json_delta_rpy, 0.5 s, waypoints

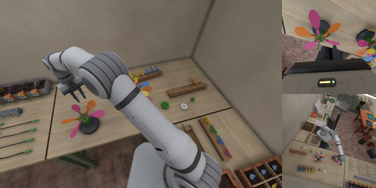R 311 567 241, -16 -22 -96, 82 -57 0, 26. Base. Head 11 53. Camera -5 165 801, 59 12 -80, 20 -98 0

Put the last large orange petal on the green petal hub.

{"arm": {"position": {"x": 132.3, "y": -142.9, "z": 4.4}, "rotation": {"roll": 0.6, "pitch": -0.5, "yaw": -4.9}}, "base": {"forward": 0.1, "left": 0.0, "turn_left": 0.0}}
